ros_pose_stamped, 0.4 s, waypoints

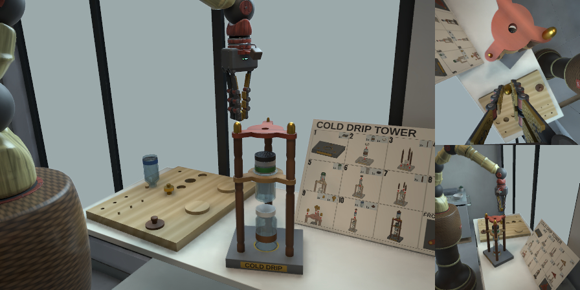R 623 -199 1181, -1 1 -100, -98 21 1, 17. Base. Camera -122 -916 1403, 64 71 -29, 73 -68 -4
pose: {position: {x: 0.6228, y: -0.1993, z: 1.1814}, orientation: {x: 0.628, y: -0.778, z: -0.006, w: 0.000}}
gripper: {position: 0.0174}
base: {forward: 0.0000, left: 0.0000, turn_left: 0.000}

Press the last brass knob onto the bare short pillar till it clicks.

pose: {position: {x: 0.6367, y: -0.2725, z: 1.2119}, orientation: {x: 0.615, y: -0.789, z: -0.002, w: 0.000}}
gripper: {position: 0.0081}
base: {forward: 0.0002, left: 0.0000, turn_left: 0.000}
